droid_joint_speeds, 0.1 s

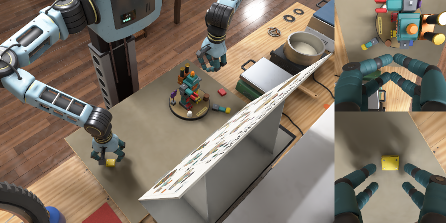R joints 98 78 -121 110 -97 67 -17, 403 -372 908, 0 1 -100, -65 -76 0, 44, tips 19 -30 131, 19 30 131, -19 30 131, -19 -30 131. L joints 105 34 -99 105 -79 86 -109, 441 89 1078, 2 0 -100, -100 -2 -2, 0, tips 19 12 125, 19 -4 123, -19 -6 126, -19 6 126. Torso joints 765. Base. Camera 853 -526 1796, -42 40 -81, 67 74 2

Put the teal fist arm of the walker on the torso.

[0.00, 0.01, 0.00, 0.00, 0.00, 0.00, 0.00, 0.60, 0.000, 0.000, 0.000, 0.000, 0.000, 0.000, 0.000, 0.000, 0.000, 0.000, 0.000, 0.000, -0.04, 0.01, 0.00, 0.05, -0.05, -0.02, 0.04, 0.74, 0.000, 0.020, 0.006, 0.000, 0.000, 0.000, 0.000, 0.000, 0.000, 0.000, 0.000, 0.000, 0.001, 0.000, 0.000, 0.00]
